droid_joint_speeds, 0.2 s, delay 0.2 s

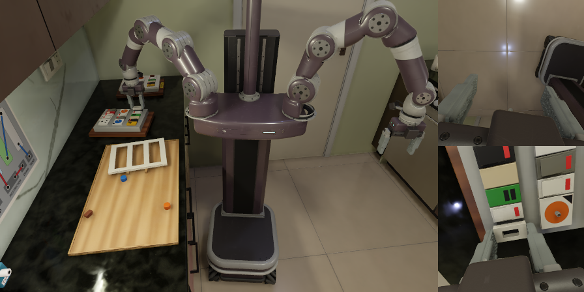R joints 127 40 25 74 0 42 -129, -220 -560 77, 0 1 -100, 4 -100 -1, 45. L joints 70 13 33 99 0 35 -70, 178 525 138, 0 0 -100, 0 -100 0, 94. Torso joints 761. Base. Camera 1007 -50 770, -79 -6 -61, -6 100 -2

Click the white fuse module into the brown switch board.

[0.00, 0.13, 0.03, -0.07, 0.00, -0.09, 0.00, 0.63, 0.00, -0.02, 0.00, 0.02, 0.00, 0.00, 0.00, 0.00, -0.001, 0.000, 0.000, 0.00]
